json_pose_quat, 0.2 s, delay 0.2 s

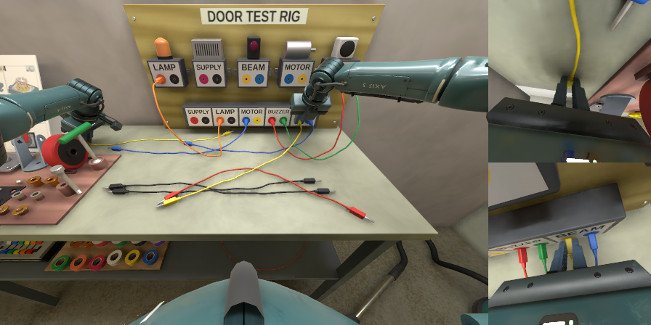R 670 -202 70, 57 0 -82, 0 -100 0, 11. L 613 567 16, 8 56 -82, -99 14 0, 11. Base. Head 0 40. Camera 110 -1 336, 77 0 -64, 0 -100 0
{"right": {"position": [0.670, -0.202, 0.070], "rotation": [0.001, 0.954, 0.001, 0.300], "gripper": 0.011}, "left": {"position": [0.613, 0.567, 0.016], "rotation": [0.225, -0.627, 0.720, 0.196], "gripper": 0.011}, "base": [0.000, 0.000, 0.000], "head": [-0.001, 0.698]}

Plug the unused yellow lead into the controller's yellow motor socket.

{"right": {"position": [0.678, -0.202, 0.069], "rotation": [-0.002, 0.950, 0.000, 0.311], "gripper": 0.000}, "left": {"position": [0.614, 0.566, 0.023], "rotation": [0.222, -0.626, 0.721, 0.199], "gripper": 0.000}, "head": [-0.003, 0.697]}
